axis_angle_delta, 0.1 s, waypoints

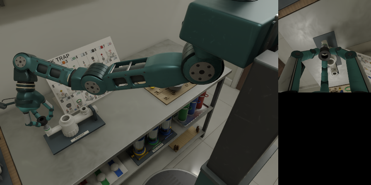R 490 411 172, 0 -2 -100, 67 -74 1, 32, tips 0 -24 152, 21 12 152, -21 12 152. Base. Camera -164 406 783, 58 -45 -68, -62 -78 -2

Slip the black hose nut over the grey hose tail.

position: 0.0 0.0 -1.1; gripper: 1.7; thumb: 0.0 0.7 -0.2; index: -1.0 -0.6 -0.4; middle: 1.0 -0.7 -0.5
base: 0.0 0.0 0.0
